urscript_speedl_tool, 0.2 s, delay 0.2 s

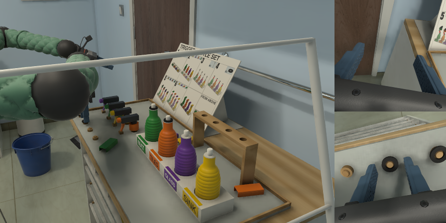R -321 463 1077, 0 100 0, -46 0 89, 42. L -280 347 1450, 89 41 22, 24 0 -97, 78. Base. Camera 498, 0 38 93, 100 0 0

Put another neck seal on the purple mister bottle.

speedl(in_tool([0.001, 0.001, -0.001, 0.00, 0.00, 0.00]), a=5) # right
rq_move(157) # right
speedl(in_tool([0.000, 0.000, 0.000, 0.00, 0.00, 0.00]), a=5) # left
rq_move(74) # left
set_base([0.000, 0.000, 0.00])
